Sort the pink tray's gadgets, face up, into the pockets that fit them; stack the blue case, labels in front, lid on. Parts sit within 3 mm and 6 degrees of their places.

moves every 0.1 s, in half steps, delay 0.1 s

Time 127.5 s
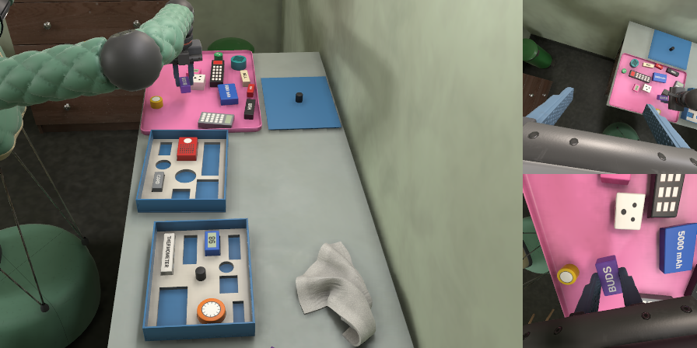C540 R441726616501600500598499522029e431638494 L414627702543590506514500401110e312639774

R485490387500510502500e466504401
R483494381500510500500e458508396
R483496381498510500500e454514396
R483498383498510500500e450520398
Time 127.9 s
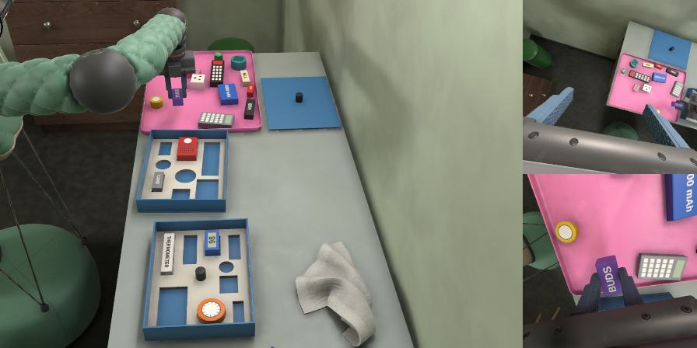C540 R438723593500600501599500514029e422637470 L414626701543590506514500401110e312639774

R485500389500510500500e446520402
R486504397500510500500e446520414
R488504414498508500500
R491506432498506500500
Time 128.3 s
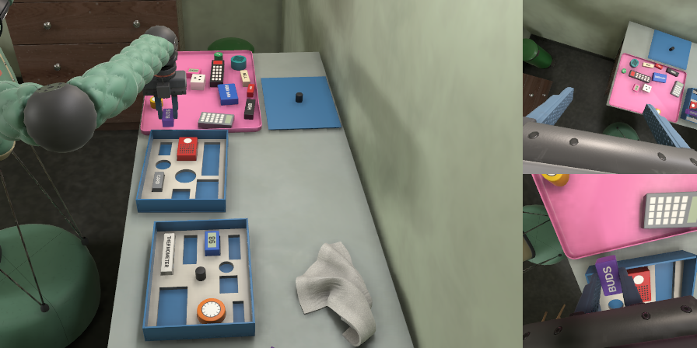C540 R435724568501600501600499507029e409641447 L413626702543590506514500401110e312639774

R492512454498504502500
R495514472500504500500
R498508488500502500500
hold
